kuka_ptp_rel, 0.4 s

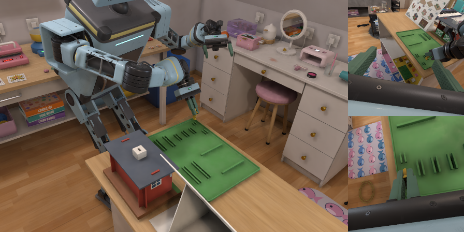R joints 113 -4 -106 96 -132 95 120, 494 63 842, 62 -17 -77, -27 -96 0, 6. L joints 19 49 31 131 -82 62 -32, 443 320 1022, 65 -69 -31, -75 -66 -9, 110. Torso joints 388. Base. Camera 1041 -848 1551, -48 66 -57, 79 61 4

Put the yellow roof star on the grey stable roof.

R: PTP_REL {A1 6.78, A2 13.41, A3 2.85, A4 13.84, A5 3.73, A6 1.31, A7 -2.08}
R: GRIP(0.0)
L: PTP_REL {A1 0.16, A2 0.15, A3 0.14, A4 0.01, A5 0.14, A6 0.04, A7 0.15}
SET_torso({t1 -1.4})
